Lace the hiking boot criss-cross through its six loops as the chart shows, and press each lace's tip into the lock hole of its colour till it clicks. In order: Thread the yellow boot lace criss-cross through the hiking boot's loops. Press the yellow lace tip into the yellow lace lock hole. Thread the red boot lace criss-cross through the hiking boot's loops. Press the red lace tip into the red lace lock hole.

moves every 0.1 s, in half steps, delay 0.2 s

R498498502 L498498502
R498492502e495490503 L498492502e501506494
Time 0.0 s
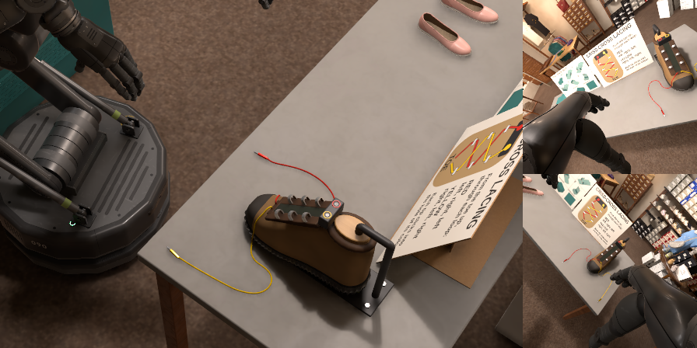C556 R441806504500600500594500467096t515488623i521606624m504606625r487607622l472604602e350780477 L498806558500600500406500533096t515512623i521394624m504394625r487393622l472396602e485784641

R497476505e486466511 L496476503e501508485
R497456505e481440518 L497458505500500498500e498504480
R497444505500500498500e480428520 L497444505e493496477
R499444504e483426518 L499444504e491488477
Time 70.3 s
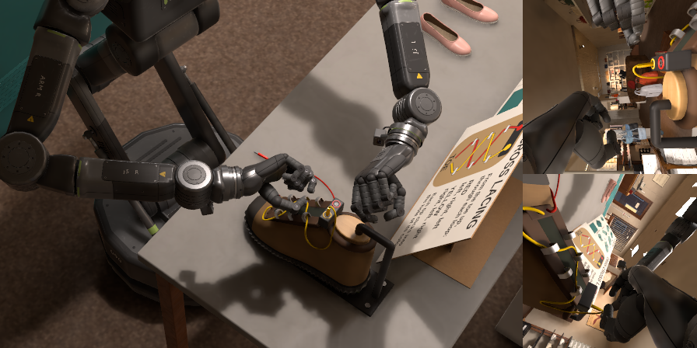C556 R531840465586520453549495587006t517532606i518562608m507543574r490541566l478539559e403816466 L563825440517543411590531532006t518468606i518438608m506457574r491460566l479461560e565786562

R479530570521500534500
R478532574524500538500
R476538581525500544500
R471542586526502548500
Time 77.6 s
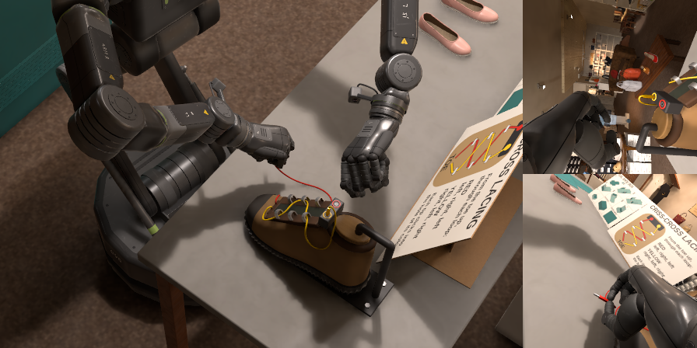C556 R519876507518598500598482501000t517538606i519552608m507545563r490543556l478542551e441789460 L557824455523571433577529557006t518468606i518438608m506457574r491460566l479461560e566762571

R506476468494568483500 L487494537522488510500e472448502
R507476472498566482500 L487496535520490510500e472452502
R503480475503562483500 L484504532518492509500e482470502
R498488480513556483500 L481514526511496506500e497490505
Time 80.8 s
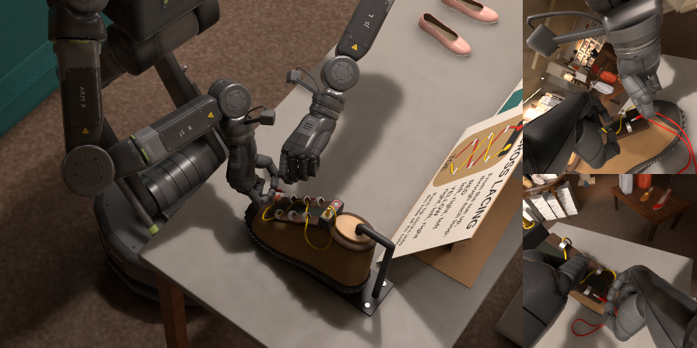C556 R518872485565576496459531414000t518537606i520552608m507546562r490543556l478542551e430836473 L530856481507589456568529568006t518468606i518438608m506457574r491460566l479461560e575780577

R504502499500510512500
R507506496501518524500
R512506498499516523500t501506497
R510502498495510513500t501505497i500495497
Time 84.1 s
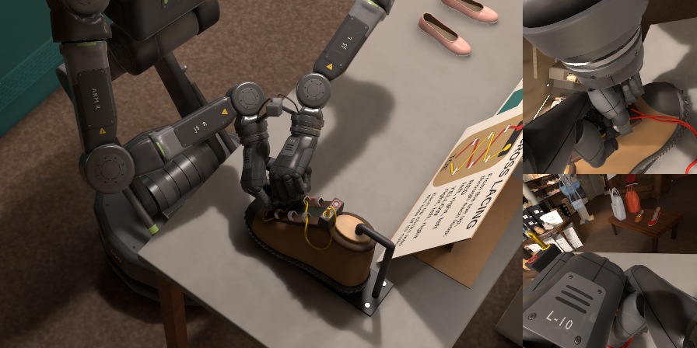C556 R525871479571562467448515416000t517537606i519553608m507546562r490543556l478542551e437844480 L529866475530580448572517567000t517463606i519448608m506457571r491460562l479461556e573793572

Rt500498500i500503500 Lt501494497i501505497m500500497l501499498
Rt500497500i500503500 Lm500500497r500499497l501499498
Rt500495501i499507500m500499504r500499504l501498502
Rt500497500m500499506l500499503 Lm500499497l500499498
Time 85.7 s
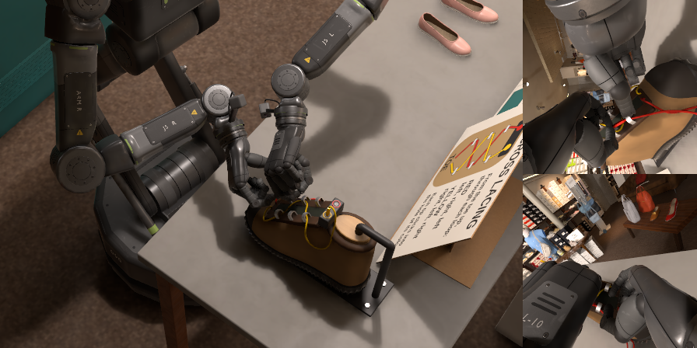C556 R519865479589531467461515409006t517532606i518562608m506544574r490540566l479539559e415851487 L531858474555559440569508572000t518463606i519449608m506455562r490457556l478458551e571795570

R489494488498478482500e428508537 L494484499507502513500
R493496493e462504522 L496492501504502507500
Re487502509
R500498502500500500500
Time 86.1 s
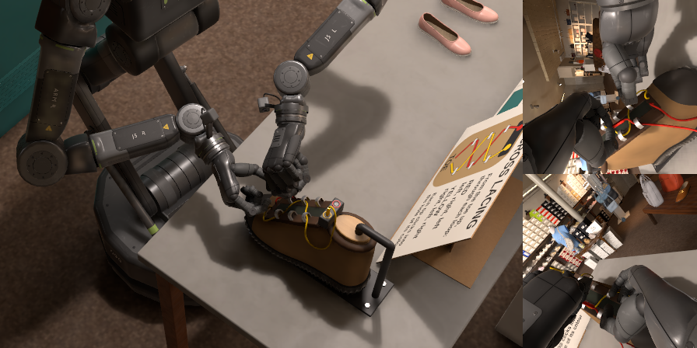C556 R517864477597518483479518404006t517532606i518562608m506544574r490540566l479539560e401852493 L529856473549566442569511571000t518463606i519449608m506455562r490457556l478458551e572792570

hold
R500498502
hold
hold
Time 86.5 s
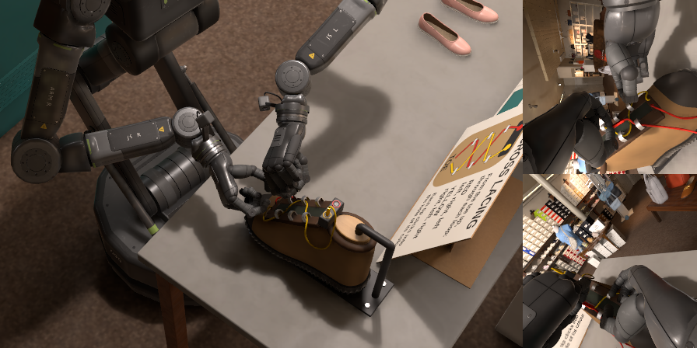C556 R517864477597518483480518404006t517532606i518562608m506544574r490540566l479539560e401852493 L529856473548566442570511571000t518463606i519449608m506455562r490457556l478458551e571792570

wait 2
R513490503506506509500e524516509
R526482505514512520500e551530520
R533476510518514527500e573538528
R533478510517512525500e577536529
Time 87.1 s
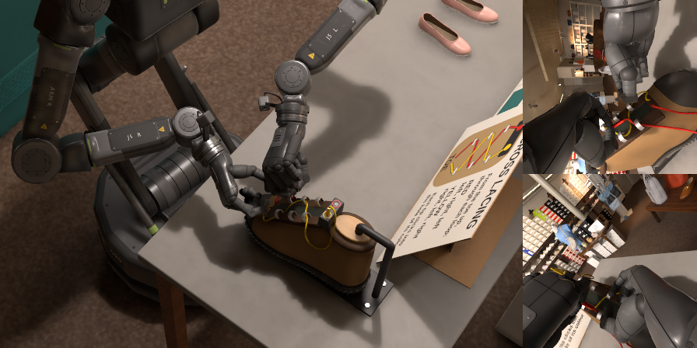C556 R518863477596522481476520405006t517532606i518562608m506544574r490540566l479539560e405855495 L529856473548566442570511571000t518463606i519449608m506455562r490457556l478458551e571792570

R530488506511508516500e562524522
R527500501
R518504496
R512504498500500500500
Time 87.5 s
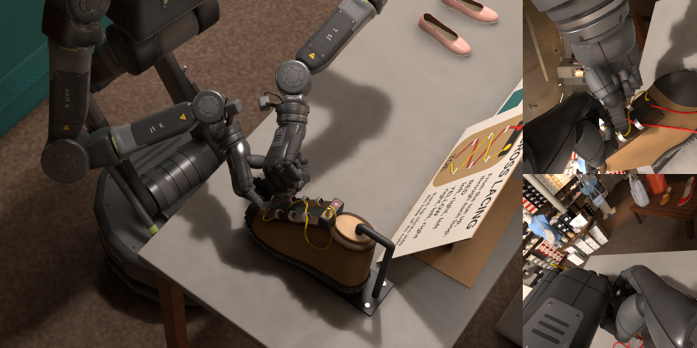C556 R524861478590537477467526409006t517532606i518562608m506544574r490540566l479539560e417860499 L529856474548566442570511571000t518463606i519449608m506455562r490457556l478458551e571792570

hold
R502500502t500503500i500497500
Rt500505500i500495500
Ri500494500
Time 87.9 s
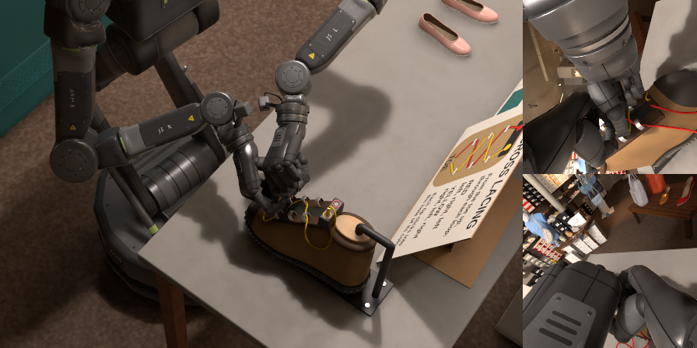C556 R526861477590538477466526409006t517532606i518562608m506544574r490540566l479539560e419860499 L529856473548566442570511571000t518463606i519449608m506455562r490457556l478458551e571792570

R500498502i500494499
Rt501500500i501494499
Rt500498499i500499499
Rt501502497i501496497m500500498r500500499l500500499
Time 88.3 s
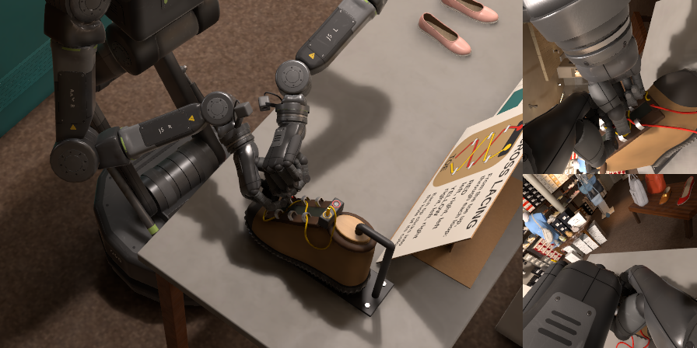C556 R526862477590538477466526409000t517537606i519555608m506543574r490540566l479539560e419860499 L529856473548566442570511571000t518463606i519449608m506455562r490457556l478458551e571792570

Rt501507496i502493495m500500497r500500497l500500497
Rt501509496i502492495m500500497 Lt500496498i501504498
Ri501492495m500500497r500500497l501500497 Lt500499499i500501499
Rt501511495i500490495m500500497r500500497 Lt500501500i500499500
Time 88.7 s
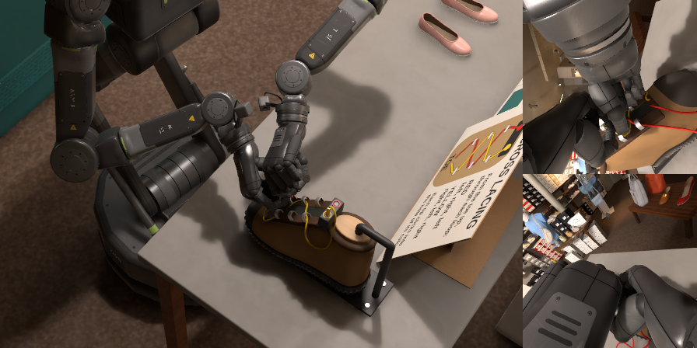C556 R526862477590538477466526409000t518536605i520553607m506544572r491540564l479539558e419860499 L529856473548566442570511571000t518463606i519449608m506455562r490457556l478458551e571792570

Rm500500497l501501498 Lt500501500
Rt502511494i501489494m500500497r500500497l500500498 Lt500502500i500498500
Ri502489493m500500497l500500498 Lt500503500i499497500
Rm500500497r499500497l500500498 Lt500506500i499493500m500501502r500501501l500501501
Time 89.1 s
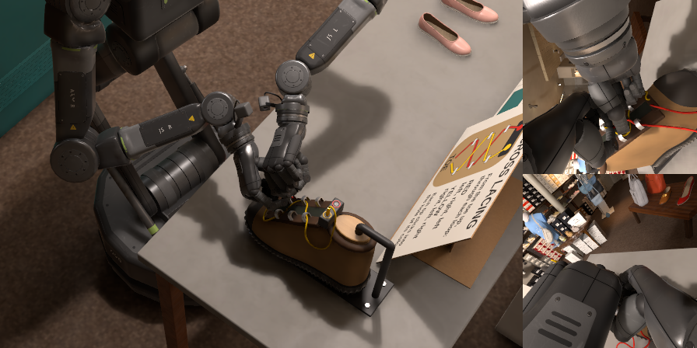C556 R526862477590538477466526409000t517537606i519553608m506544568r491540561l479539555e419860499 L529856473548566442570511571000t518464606i519448608m506455562r490457556l478458551e571792570

Lt500507502i499492500m500500503r500500503l500500503
Rm500501498r500501498l500501499 Lt500503500m500502507r500501504l501501503
Lt500498500m500502508r500501503l502503504
L500494502500500502500t500497499m500501507r500503504l501502504
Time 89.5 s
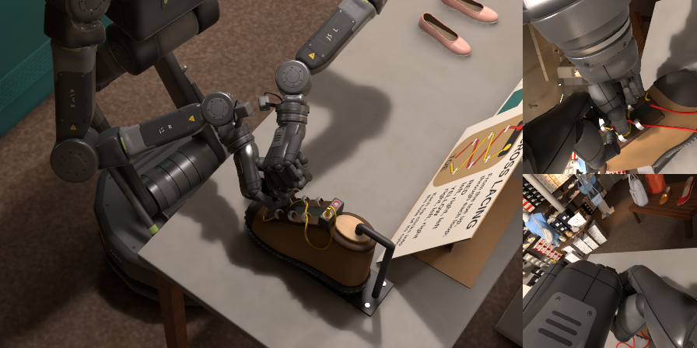C556 R526862477590538477466526409000t517537606i520553608m506544565r490540558l479540552e419860499 L529856473548566442570511571008t518471607i518440608m506455565r490457558l478459553e571792570

Rm500501499r499502499l500501499 L500480502509500513500m500499504r500502504l500500502
R498498500503498504500 L502464500519500525500m500500502r500502503l500500502
R486498493511492516500 L504464491525500534500m500500502r500500502l500500502
R476498482521484531500 L507476484526498538500r500500502
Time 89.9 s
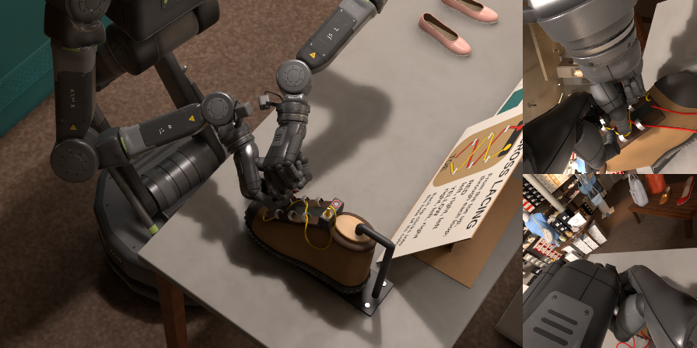C556 R526862477590538477466526409000t517537606i520553608m506545563r490541556l478541551e419860499 L529854474544571445569512571006t518468606i518438608m506457573r490460563l478461557e572786570

R469498476527478541500e492458438 L508486478524498540500l500500502
R469500476529476543500e497454437 L507488476524498540500
R470502475530476545500e504454442 L510486478522496536500r500499501
R475506477529476541500e510458451 L511484482516496529500
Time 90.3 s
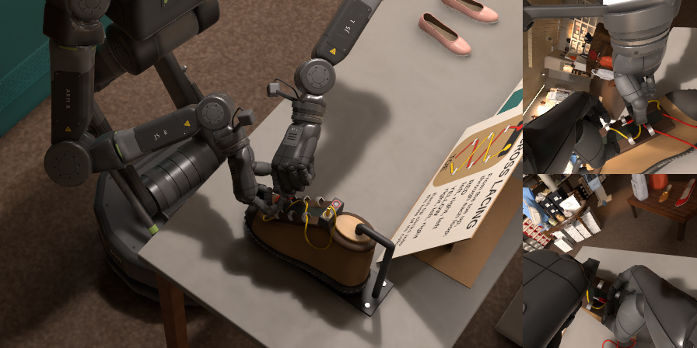C556 R522863474581558494470532410000t517537606i520553608m506545563r490542556l478541551e418853489 L530851471524588459565517574005t518468606i518438608m506457574r490460565l478461559e565770566

R483504485520484529500 L506488491510498518500
hold
hold
hold
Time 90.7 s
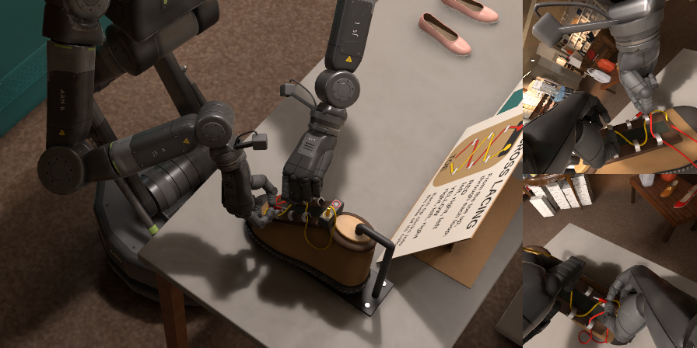C556 R516865470565574514473540412000t517537606i520553608m506545563r490542556l478541551e419848483 L531849467509594468560520577005t518468606i518438608m506457574r490460566l478461560e553758559

hold
hold
hold
L498498502
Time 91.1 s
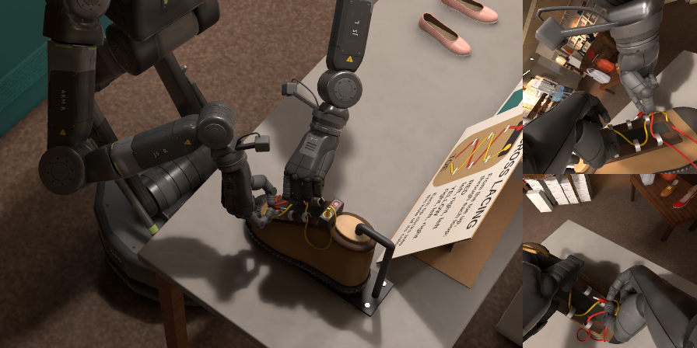C556 R517865470565575514473540412000t517537606i520553608m506545563r490542556l478541551e419848483 L531849468509595469560520577005t518468606i518438608m506457574r490460566l478461560e553758559

L499498504
L499498504
hold
hold
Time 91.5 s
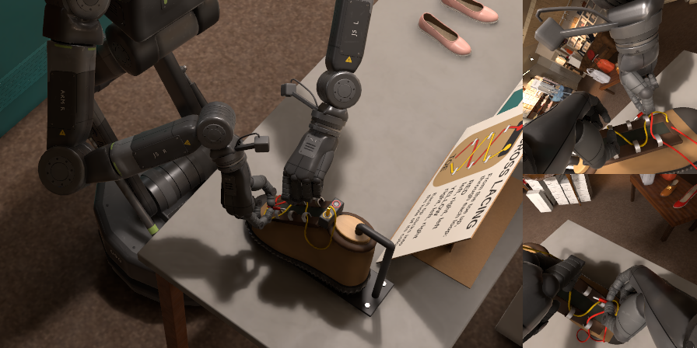C556 R517865470565575514473540412000t517537606i520553608m506545563r490542556l478541551e419848483 L530849468509595469560520577005t518468606i518438608m506457574r490460566l478461560e553759559

R504500497495510507500
R509502494491520514500
R511500496489516515500
R509500496490508510500
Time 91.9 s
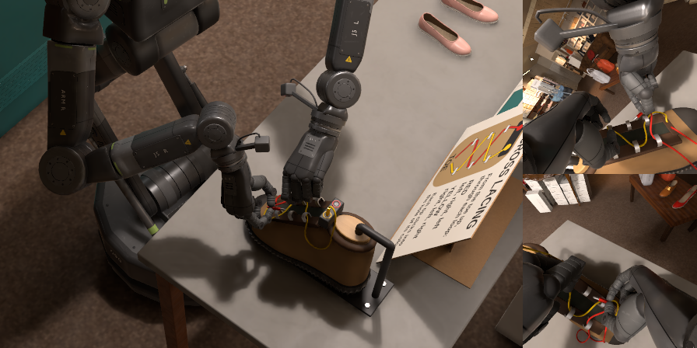C556 R517865469563577510469537413000t517537606i520553608m506545563r490542556l478541551e423848483 L530849467509595469560520577005t518468606i518438608m506457574r490460566l478461560e553759559

R509498496489504504500t503511494r500501499l500501500 L498500502499500496500
R512498498487504498500 L496502499498500492500
R514496499487504495500 L496506499496500493500
R514496499488506490500 L496508499494500493500
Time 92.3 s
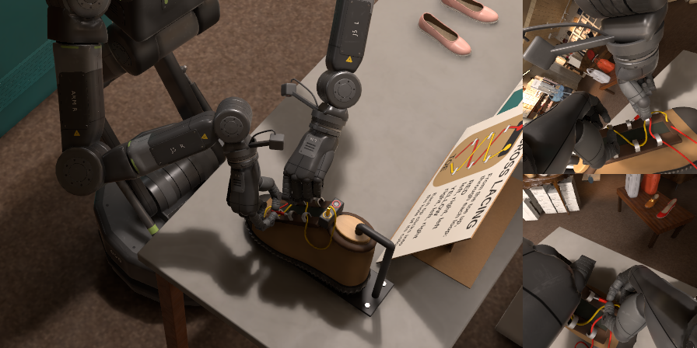C556 R519866468559581500461529412000t517536606i520553608m506545563r490543556l478542551e428848483 L530850467510594469561519577005t518468606i518438608m506457574r490460566l478461560e553759559

R514498499486512482500 L493512497493500487500
R512498500485518475500 L492514491492500481500
R511500502486520470500 L488518490491500477500e525558501
R509500502485518468500 L488518490489500478500
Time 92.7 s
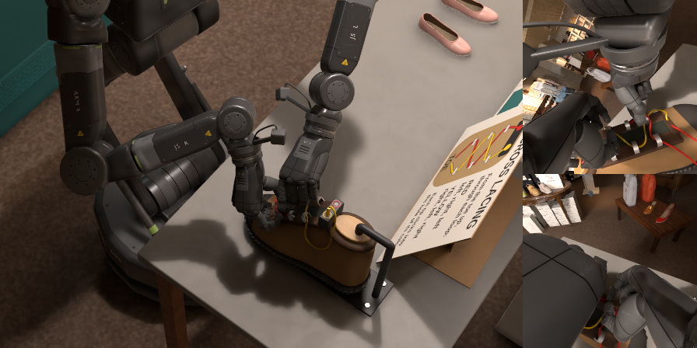C556 R522865467566575489458524413000t518536606i520553608m506545563r490543556l478542551e428851486 L529852466517592465562517577005t518468606i518438608m506457574r490460566l478461560e559767560

R507498503487514468500e484516520 L492520491489500478500
R506498501488512470500 L498524492489500478500
R506496501490510471500 L501526494489502478500
R504498501490508473500e483520528 L501524494490502480500
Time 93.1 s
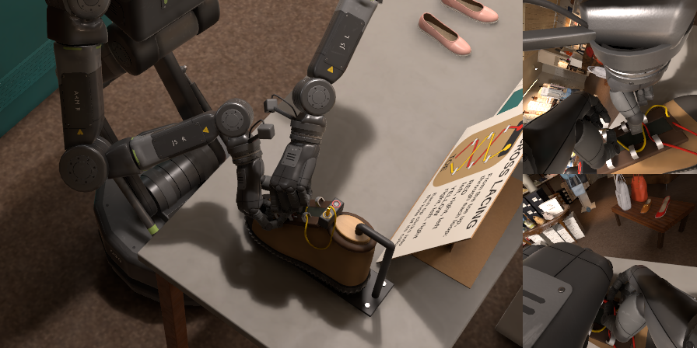C556 R524865466578558475454526415000t518536606i520553608m506545563r490543556l478542551e425854490 L528856464531586460564512576005t518468606i518438608m506457574r490460566l478461560e562778560

R502498502494504483500 L500514498493500485500
hold
R500496502
hold
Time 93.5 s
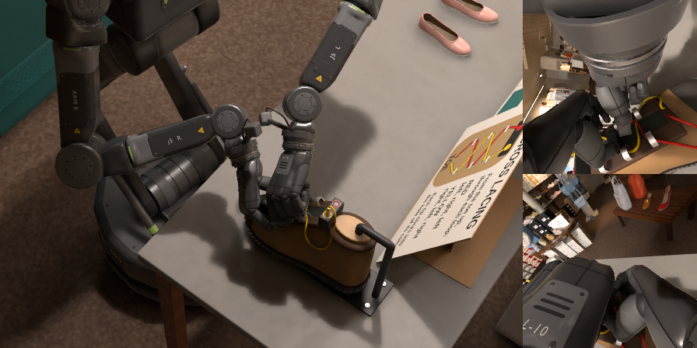C556 R525864465584545469454529416000t518536606i520553608m506545563r490543556l478542551e423857494 L529860462541579455566508575005t518468606i518438608m506457574r490460566l478461560e562785559

hold
hold
hold
L503498504
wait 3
Lt500498500i500503500
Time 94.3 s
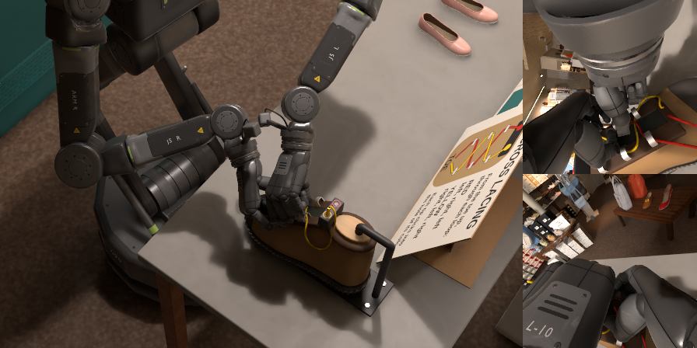C556 R525864465584544469454529416000t518536606i520553608m506545563r490543556l478542551e423857494 L529860462541579455566508575005t518468606i518438608m506457574r490460566l478461560e562785559

Lt500495500i501505500
Li501505500
Li501505500
Li500505500
Lt500499500i500505500
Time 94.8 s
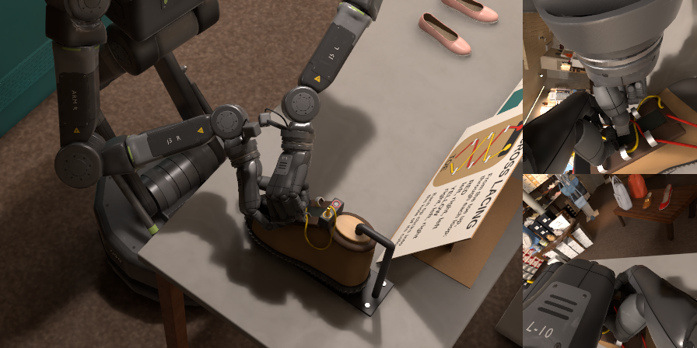C556 R525864465584544469454529416000t518536606i520553608m506545563r490543556l478542551e423857494 L529860462541579455566508575000t518463606i519444608m506457574r490460566l478461560e562785559

Lt500498500i500500499
Lt500501500i500502499
Lt500498498i501505497m500500499r500500499l501500499
Lt500497498m500500497r500500497l501500497
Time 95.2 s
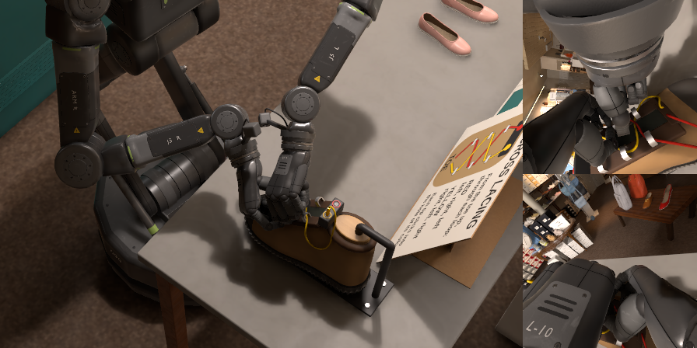C556 R525864465584544469454529416000t518536606i520553608m506545563r490543556l478542551e423857494 L529860462541579455566508575000t518462607i519446608m506457574r490460566l478461560e562785559

Rt503509495i501492495 Lt500496497i501506497m500500497
Rt501503498i500497498 Lt501495497m500500497r500500497l501500497
Rt500499500i500501500 Li501506497m500500497r500500497l501499497
Rt500498500i500502500 Lm500500497r500500497
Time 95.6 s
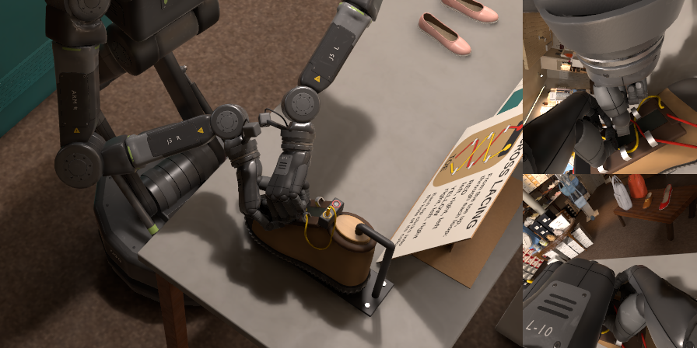C556 R525864465584545469454529416000t518536606i521552608m506545563r490543556l478542551e423857494 L529860462541579455566508575000t517463606i519447608m507457571r490460563l479461557e562785559

Rt500497500i500503500 Li501506496m500500497r500500497l500500498
Rt500497500 Lt500494497m500500497r500500497l500500498
Rt500494502i499508500m500499502r500499501l500499501 Li501507496m500500497l500500498
Rt500493502i498507500m500499505r500499502l500500503 Lt501493497m500500497r500499498l500499498
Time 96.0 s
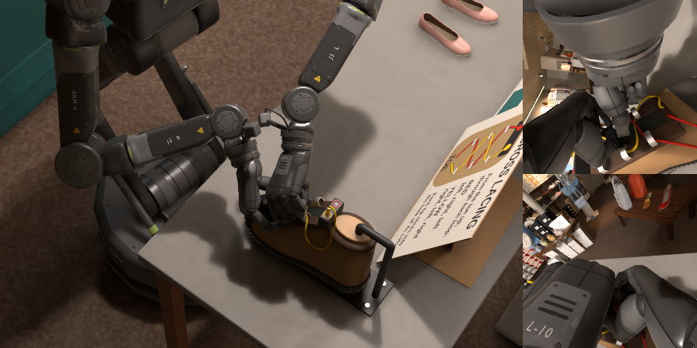C556 R525864465584544469454529416001t518534606i520555608m506545563r490543556l478542551e423857494 L529860462541579455566508575000t518463606i519448608m507457567r490460559l479461554e562785559

Rt500494501m500500506r500500505l500499504 Lm500500497
Ri499501500m500500506r500499504l501498505 Lt501493496m500499498r499499498l500499499
R499496504500500498500m500499505r500498506 L500496502498500498500i502507495r499499499l500499499
R491492508494500491500t501499500m500499504r500499505l500500502e486514521 L504488501490500490500t501492495m500499499
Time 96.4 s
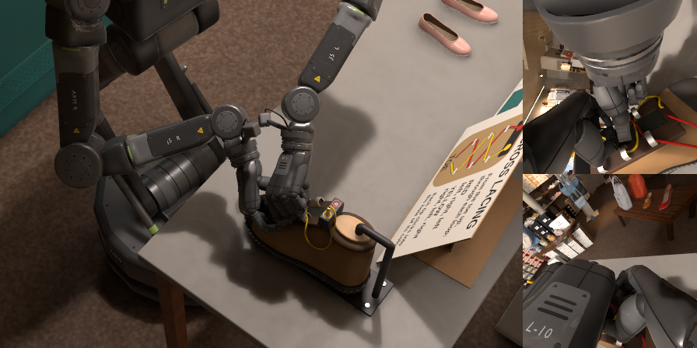C556 R525864465584544469454529416011t517528607i518562608m506545569r490542560l478541555e423857493 L529860462541579455566508575000t518463607i519448608m507456564r490459557l479459552e562785559

R484490509489500484500t500503500m500499503r500500504l500500502e469524539 L508478498482498481500i502508495r500498499
R478490511483500477500t500505499m500500502r500500502e459528551 L506474499476498472500t500494497i499506496
R475486509478500474500e454524552 L504472501473498469500
R475484507479494476500t500502500e446516546 L503476504478500472500t501494497i496508495
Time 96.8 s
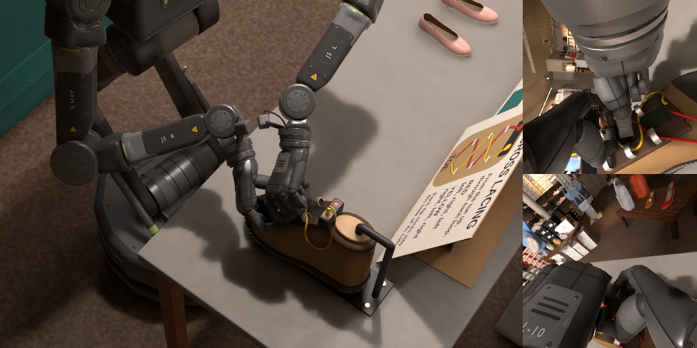C556 R523862466588534467457528414008t518530607i518562608m506543574r490540565l478540558e418861499 L530857461550569448566508575000t518462606i524448609m507455563r490457556l478459551e564788561

R478482504481486479500l501499501e443506532 L502474502484500481500t502493496i500508494
R485484499485480489500e449498519 L501478504494500493500t502496498i501505497l500499500
R491486498491478498500e461494508 L500482508505500505500
R497486495494478501500e469490500 L502482512509500513500
